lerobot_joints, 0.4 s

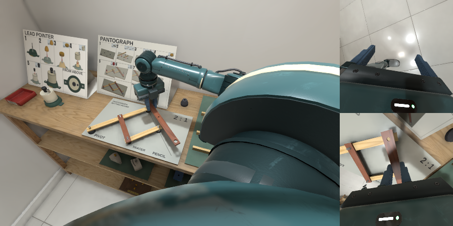R joints 40 53 -39 87 62 -95 39, 475 -384 940, 0 0 -100, -32 -95 0, 21. L joints 28 6 -119 30 66 -59 138, 200 254 547, -31 47 -82, 92 -6 -39, 110. Torso joints 499. Base. Head -48 46. Camera 83 -60 1427, 46 -52 -72, -75 -66 0
{"right_j1.pos": 39.6, "right_j2.pos": 53.0, "right_j3.pos": -38.9, "right_j4.pos": 87.2, "right_j5.pos": 61.9, "right_j6.pos": -94.9, "right_j7.pos": 38.8, "right_grip.pos": 19, "left_j1.pos": 28.2, "left_j2.pos": 5.9, "left_j3.pos": -118.6, "left_j4.pos": 29.8, "left_j5.pos": 65.8, "left_j6.pos": -58.7, "left_j7.pos": 137.7, "left_grip.pos": 100, "t1.pos": 498.5, "forward.pos": 0.0, "left.pos": 0.0, "turn_left.pos": 0.0, "pan.pos": -48.5, "tilt.pos": 46.4}

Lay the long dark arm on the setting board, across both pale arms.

{"right_j1.pos": 37.6, "right_j2.pos": 51.5, "right_j3.pos": -39.2, "right_j4.pos": 85.6, "right_j5.pos": 60.1, "right_j6.pos": -92.3, "right_j7.pos": 42.4, "right_grip.pos": 0, "left_j1.pos": 28.2, "left_j2.pos": 5.8, "left_j3.pos": -118.6, "left_j4.pos": 29.8, "left_j5.pos": 65.8, "left_j6.pos": -58.7, "left_j7.pos": 137.7, "left_grip.pos": 100, "t1.pos": 498.6, "forward.pos": -0.1, "left.pos": 0.0, "turn_left.pos": 0.0, "pan.pos": -48.5, "tilt.pos": 46.4}
